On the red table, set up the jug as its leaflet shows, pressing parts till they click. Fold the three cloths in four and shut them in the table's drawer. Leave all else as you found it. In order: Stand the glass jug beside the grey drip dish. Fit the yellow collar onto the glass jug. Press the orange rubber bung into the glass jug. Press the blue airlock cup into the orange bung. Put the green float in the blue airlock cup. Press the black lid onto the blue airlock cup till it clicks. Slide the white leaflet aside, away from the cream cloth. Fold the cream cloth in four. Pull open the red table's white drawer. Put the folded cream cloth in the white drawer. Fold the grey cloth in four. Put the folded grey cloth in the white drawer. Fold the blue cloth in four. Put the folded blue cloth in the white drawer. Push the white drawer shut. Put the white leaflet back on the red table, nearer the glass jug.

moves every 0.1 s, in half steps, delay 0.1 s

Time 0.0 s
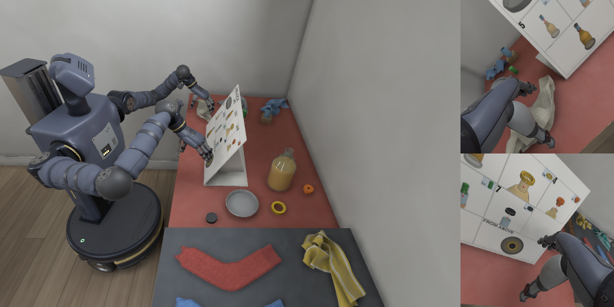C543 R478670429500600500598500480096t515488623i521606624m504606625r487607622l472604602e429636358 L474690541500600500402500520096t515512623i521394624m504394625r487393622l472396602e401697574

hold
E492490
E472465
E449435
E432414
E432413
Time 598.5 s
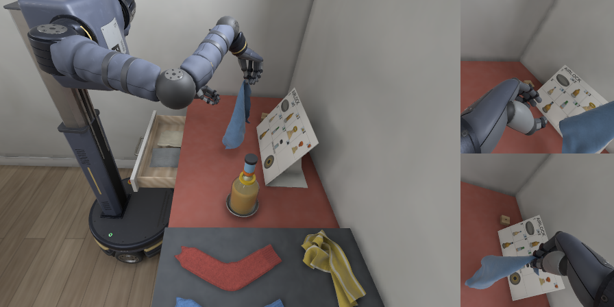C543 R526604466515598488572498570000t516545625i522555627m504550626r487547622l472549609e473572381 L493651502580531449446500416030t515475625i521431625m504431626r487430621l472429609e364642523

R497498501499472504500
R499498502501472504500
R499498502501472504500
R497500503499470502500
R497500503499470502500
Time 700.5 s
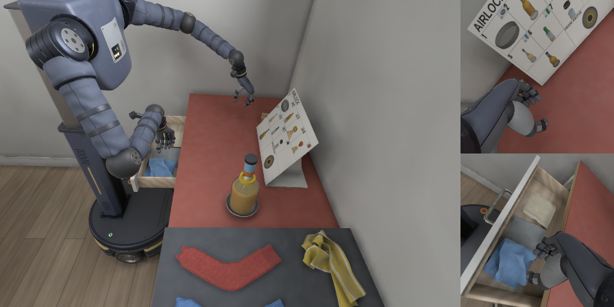C543 R435693458497594467514533593036t515521625i521572625m504572625r487573621l472575609e432630372 L528664526475597505405475521039t515480624i521426626m504426625r487426622l473424609e454589574

R513496451512512499500
R513496451510512497500e481466443
R511498453510510497500
R512500459510508499500
R510500463508508500500
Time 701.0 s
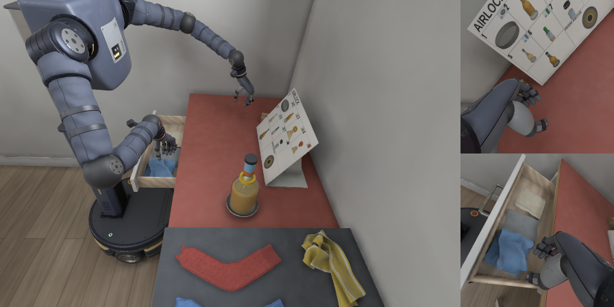C543 R438692445496597478525522594036t515521625i521572625m504572625r487573621l472575609e426621355 L528664526475597505405475521039t515480624i521426626m504426625r487426622l473424609e454589574

R508500467508508500500
R505500480
hold
hold
hold
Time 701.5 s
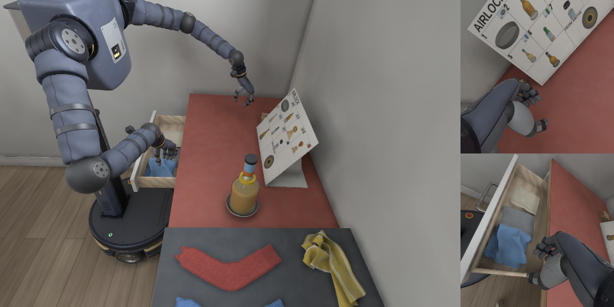C543 R440692438495599484529517594036t515521625i521572625m504572625r487573621l472575609e422616349 L528664526475597505405475521039t515480624i521426626m504426625r487426622l473424609e454589574

R486500499502506498500t500492500i500508500m500508500r500508500l500508500
R472498498506510496500t500484500i500516500m500517500r500515500l500516499
R462498496506512494500t500477500i500523500m500521500r500518501l500521496
R460500496506514494500t500474498i500525499m500525499r500522500l500520493
R456502496508516494500t500481498m500518500r500520500l500514494
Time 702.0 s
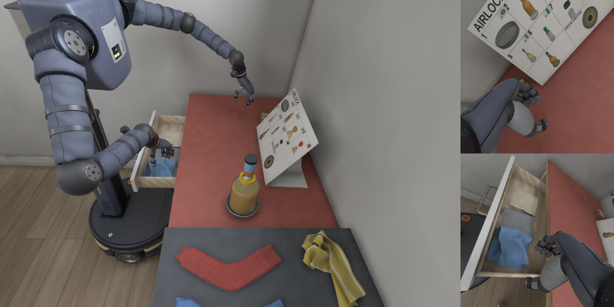C543 R435692438497599487536514592067t515506625i521589626m504588626r487587622l472591608e416617347 L528664526475597505405475521039t515480624i521426626m504426625r487426622l473424609e454589574

R454502497508516494500
R452500497510516493500
R448500497510518493500
R442502499510518493500
R440502499510518491500
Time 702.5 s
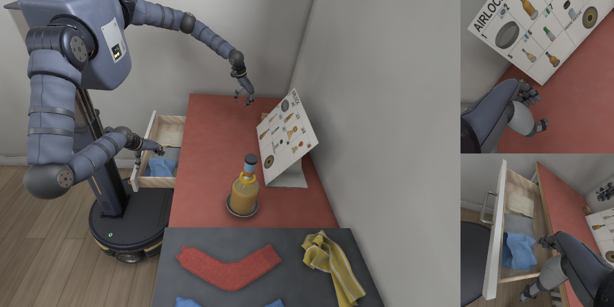C543 R423692438501600495550504586096t515487623i521605624m504606626r487607622l472603603e399617343 L528664526475597505405475521039t515480624i521426626m504426625r487426622l473424609e454589574

R438504499508518492500
R436506502508518492500e430494504
R434508504510518491500
R434510504510518493500
R434512506508516494500
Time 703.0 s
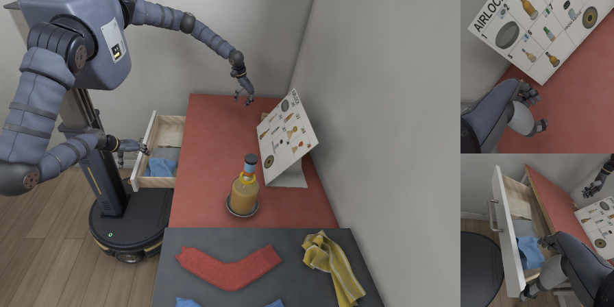C543 R406693438508600503564493576096t515487623i521605624m504606626r487607622l472603603e379615344 L528664526475597505405475521039t515480624i521426626m504426625r487426622l473424609e454589574

R436516508508516492500
R438520505508516492500
R444524505508516494500e459504522
R450530505508514496500
R458536504506512496500
